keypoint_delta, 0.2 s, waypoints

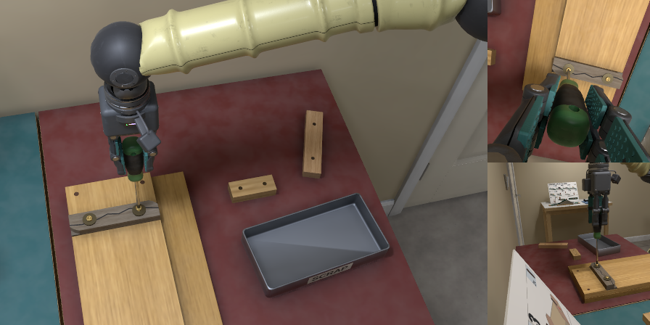R -108 866 604, -1 100 1, -98 0 -21, 31. Base. Camera 1099, 7 82 57, 100 -8 0

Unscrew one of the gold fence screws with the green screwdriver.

R501503501466500501534501498 B500500500
